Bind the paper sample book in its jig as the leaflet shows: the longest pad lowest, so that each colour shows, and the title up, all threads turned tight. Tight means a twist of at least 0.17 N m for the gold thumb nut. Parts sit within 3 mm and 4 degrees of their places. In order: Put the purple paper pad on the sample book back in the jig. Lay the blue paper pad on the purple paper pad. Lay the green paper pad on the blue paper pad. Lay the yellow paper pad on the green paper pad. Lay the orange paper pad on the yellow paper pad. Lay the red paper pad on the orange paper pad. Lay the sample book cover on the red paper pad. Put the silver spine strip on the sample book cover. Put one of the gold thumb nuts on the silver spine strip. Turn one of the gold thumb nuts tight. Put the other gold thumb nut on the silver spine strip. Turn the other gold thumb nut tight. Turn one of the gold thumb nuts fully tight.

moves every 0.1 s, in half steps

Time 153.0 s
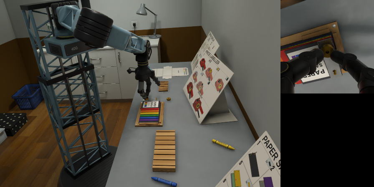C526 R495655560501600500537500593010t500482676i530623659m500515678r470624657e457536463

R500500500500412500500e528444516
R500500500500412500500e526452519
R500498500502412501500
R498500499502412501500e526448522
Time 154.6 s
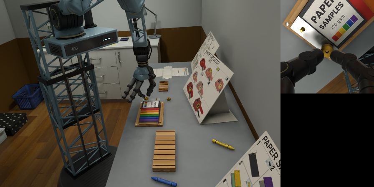C526 R495655560501600501415501447010t500482676i530623659m500515678r470625657e480495489

R498500499
hold
hold
hold
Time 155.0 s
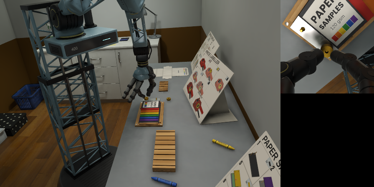C526 R495655560501600501415501447010t500482676i530623659m500515678r470625657e480495489

R500510500t500502500i500502498m500497500
R502520504t500505500m500494500
R503520503t500505500
R503520503t500505500
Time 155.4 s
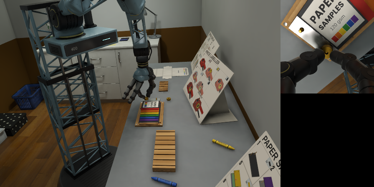C526 R495656560500600500415501447007t500484676i530622659m500514678r470625657e481497489

R502526501t500506500
R502530501500506500500t500506499
R502530501500538500500t500506499e492558467
R502532501502574501500e476578445
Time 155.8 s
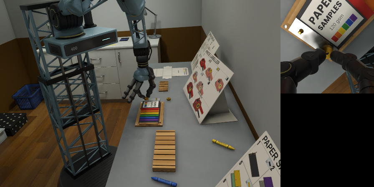C526 R495656560501600499410500457005t500487676i530622659m500515678r470625657e480499487

R502532501503590500500e470586443
R502532501501594498500t500501500m500499500e469588444
R503532500500584500500t500503499i500501499m500493498r500498502e474582454
R501532496502550501500t500507497i500497502m500487495r500494505
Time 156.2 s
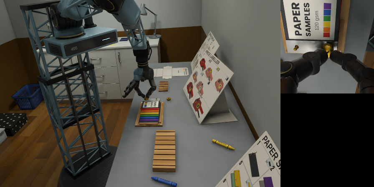C526 R495656561501600500402501520003t500489675i530622659m500515677r470624657e473510477

Rt500510496i500493505m500482493r500493506
Ri500492506r500492506
Ri500495504r500492506
R500530494499514502500i500498501r500492506
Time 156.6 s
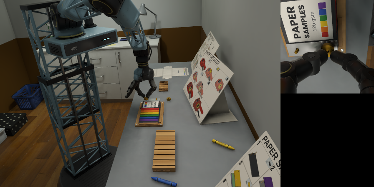C526 R495656561502600501403501526003t500489674i530609670m500515677r470615664e472512476

R498530496499550502500r500492505e490558481
R498530493500582503500i500499500r500492505e473576466
R497530492500594503500i500495503r500492505e467582461
R494530492499596504500i500493504r500492505e468586464
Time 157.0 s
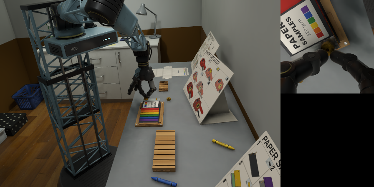C526 R497656562503600501427501568002t500490674i530608670m500515677r470606671e467521470

R489530491500580506500t500509497i500493504r500492504
R487528491500542506500r500493503
R482528493499514504500i500496502r500494503
hold
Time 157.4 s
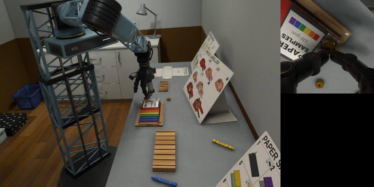C526 R498657561503600500454501589001t500491673i530601674m500515677r470597675e464527467

Ri500497501
R481524494t500505499i500500499m500485495r500501499
R481518494t500492501i500511494m500499498r500512493
R481510494t500479503i500522486m500516501r500517491
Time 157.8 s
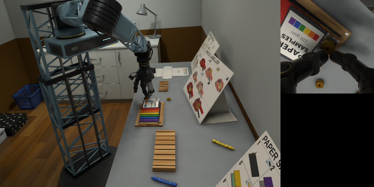C526 R497657561503600500454501589003t500489673i530605672m500514676r470601673e464527468

R481504494t500472503i500522485m500523501r500523486
R488496495t500469503i500515489m500525501r500519487
R498488499i500508493m500513500
R509472502t500491500m500504500r500506495e496480499
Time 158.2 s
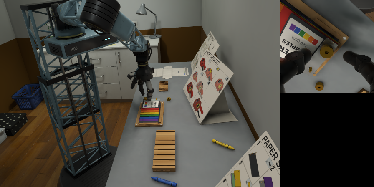C526 R495655561501600500456500590057t500459676i530623658m500539678r470622660e463526467

R522450508t500499500e500464503
R547448516500496500500e520460517
R579470531500486500500t500502500e553478540
R604494539499480502500e573498550
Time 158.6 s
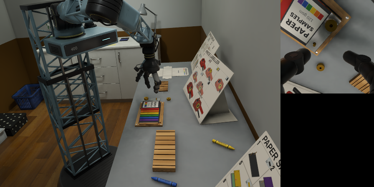C526 R508646565501600500449500586056t500459676i530624657m500538678r470625657e468519471

R611504543500478503500e576510555
R598514540500478500500e567518550
R577534530501476498500e554532541
R550554519500476497500e540542530
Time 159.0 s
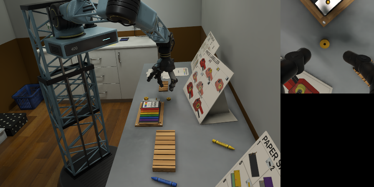C526 R528651573499600500435499576055t500460676i530624657m500538678r470625657e483523482

R522566508498478499500e528544519
R504562501500482497500e515544510
R498554499501490498500e507536504
R498538499e503526500
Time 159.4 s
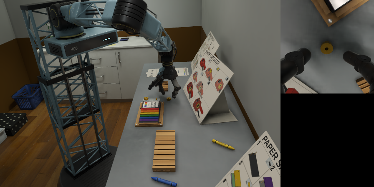C526 R529664574499600500427499569055t500460676i530624657m500538678r470625657e488532485

R498518499
hold
hold
R498512499t500501500m500499500
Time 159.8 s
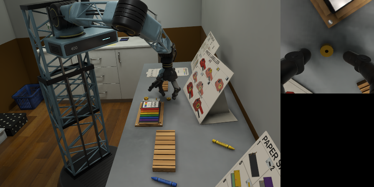C526 R529665573500600500427500569055t500460676i530624657m500538678r470625657e488534485

R497522497t500505500m500496500
R498524499t500508500m500492500
R501518498t500501500m500499500
R500508500498500499500t500504499i500498502m500495499r500499501
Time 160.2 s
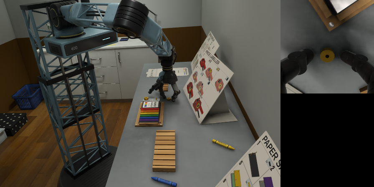C526 R529669573500600500428500569045t500465675i530624657m500533678r470625657e488536486

Rt500508498i500495504m500488497r500496504
Rt500512497i500493506m500482495r500492507
Ri500492506m500485496r500491507
Rt500510499i500492506m500489498r500492507
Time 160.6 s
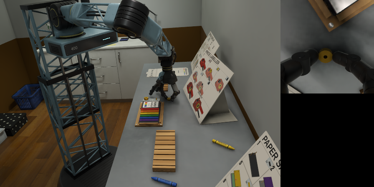C526 R529670573500600499428501569022t500473673i530617663m500518674r470616664e489536486

Ri500492506r500492506
Rt500507499i500492505r500492505
Rt500508498i500492505m500492498r500492505
R499496502i500492505r500494504e494504492
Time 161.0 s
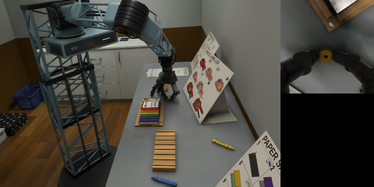C526 R529670573500600499428501569021t500475674i530607669m500519675r470607671e489536486

R497482500502496501500t500508499i500492505r500493504
R498452499502470501500i500492504
R498422499500442500500i500491504m500490497r500497501e493422499
R493408496500428500500t500507498m500489497r500497501e484414497
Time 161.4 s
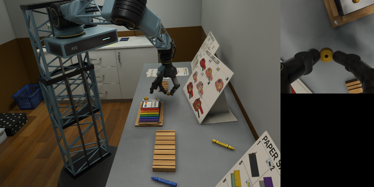C526 R528658573501600500411501545020t500476675i530597675m500519676r470601674e487527486

R481410489499426502500m500488497r500497501e475416492
R449436467500426503500t500508498m500488496r500495502e456428475
R420470452502426501500e439446460
R415500448502428501500e443468462
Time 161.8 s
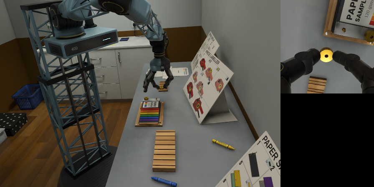C526 R516646565501600500400501490020t500476675i530595676m500519677r470596676e478512480

R430518458502432501500e460486473
R461532477500458503500e486508488
R488536492e504522495
R498524499e507520498
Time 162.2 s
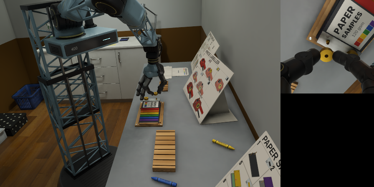C526 R509653561500600500406500465020t500476675i530595676m500519677r470596676e474512477

hold
Rm500487495r500499501
hold
R501500498
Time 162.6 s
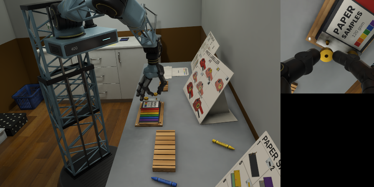C526 R509653561500600500406500466020t500476675i530595676m500519677r470595676e474513477

R502502491
R504504483
R503506484
R504506490
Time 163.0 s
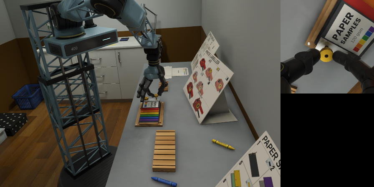C526 R510654558500600500406500466020t500476675i530595676m500519677r470595677e473513476

R501506496
R500506500
R500508500
R500508500500498500500
